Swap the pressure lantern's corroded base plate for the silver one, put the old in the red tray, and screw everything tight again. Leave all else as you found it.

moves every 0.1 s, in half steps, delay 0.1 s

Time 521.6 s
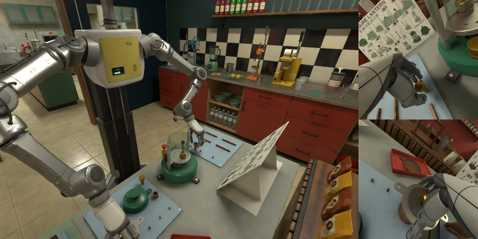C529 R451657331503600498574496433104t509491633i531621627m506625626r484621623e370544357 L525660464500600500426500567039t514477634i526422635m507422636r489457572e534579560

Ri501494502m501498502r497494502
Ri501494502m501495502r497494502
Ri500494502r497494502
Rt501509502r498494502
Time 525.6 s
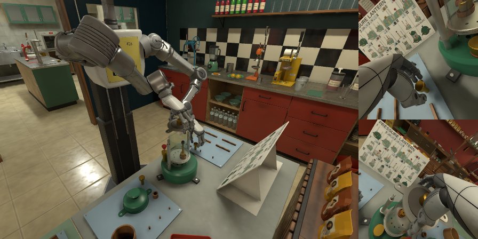C529 R500604425503600497575496434104t510496635i533618628m507624627r477616625e442509377 L525660464500600500426500567039t514477634i526422635m507422636r489457572e534579560

hold
hold
hold
R496510498
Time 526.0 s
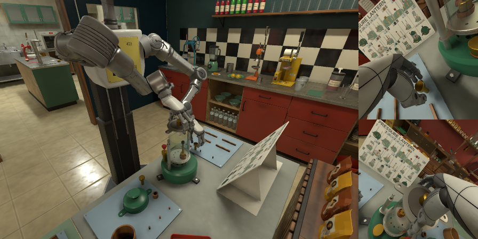C529 R500604425503600497575496434104t510496635i533618628m507624627r477616625e441509376 L525660464500600500426500567039t514477634i526422635m507422636r489457572e534579560

R494522499
R494528499
R494528499501500502500
R496522501e504514502
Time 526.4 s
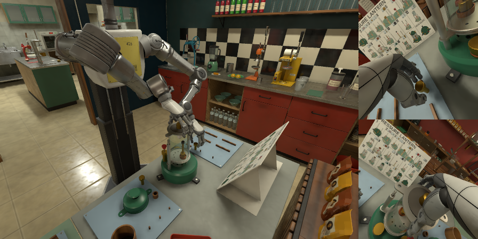C529 R499609424502600497575496434104t510496635i533618628m507624627r477616625e442513376 L525660464500600500426500567039t514477634i526422635m507422636r489457572e534579560

R497514500
R497506500
hold
hold
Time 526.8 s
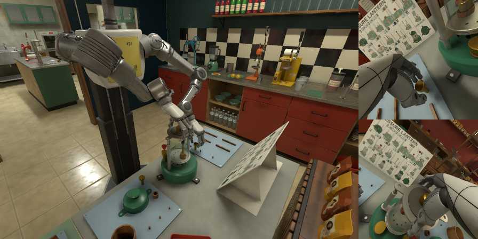C529 R499612425502600498575497434104t510496635i533618628m507624627r477616625e442516376 L525660464500600500426500567039t514477634i526422635m507422636r489457572e534579560

R496498501499500498500
R497500502
hold
R497500500
R497504500
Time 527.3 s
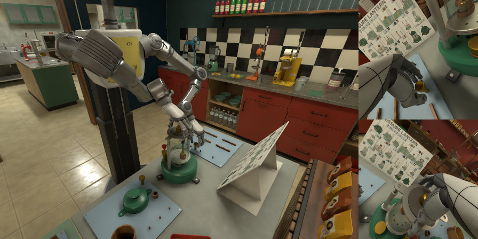C529 R499613425502600497575497434104t510496635i533618628m507624627r477616625e443517377 L525660464500600500426500567039t514477634i526422635m507422636r489457572e534579560

R497506500
R497508500
R496512501
R496514501
